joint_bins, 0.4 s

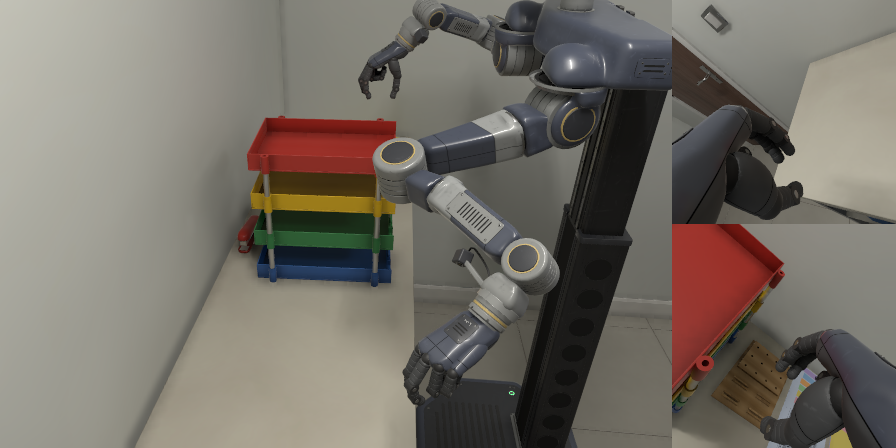R joints 84 88 -69 123 79 -77 35, 413 -283 390, 1 2 -100, 100 8 1, 50, tips 15 14 125, 24 79 125, 6 79 125, -10 40 66, -22 39 59. L joints 20 72 101 101 -23 -85 -95, 304 598 222, 14 10 -98, -81 -56 -17, 28, tips 15 -26 124, 23 -69 125, 6 -68 125, -10 -40 66, -22 -39 59. Torso joints 753. Base. Camera 384 1202 868, 9 -85 -52, -99 -10 0

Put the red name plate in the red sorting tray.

135 124 130 119 133 128 110 132 128 128 128 128 128 128 128 128 128 128 128 128 128 128 128 128 128 128 128 128 128 128 73 128 128 128 128 128 128 128 128 128 128 128 128 128 128 128 128 128 128 128
